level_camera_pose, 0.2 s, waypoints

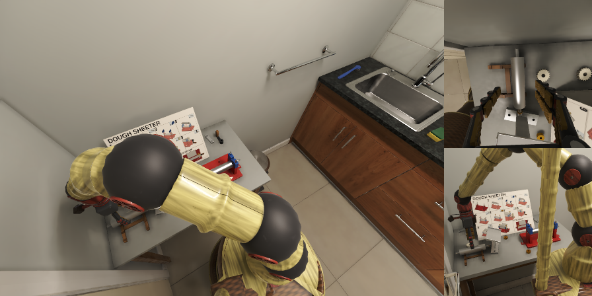R -415 782 205, -1 100 0, -48 0 88, 83. Base. Camera 1732, 0 82 57, 100 -1 0
R396695301499600500452500588083 B500500500

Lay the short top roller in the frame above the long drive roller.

R396699302500600500451500587051
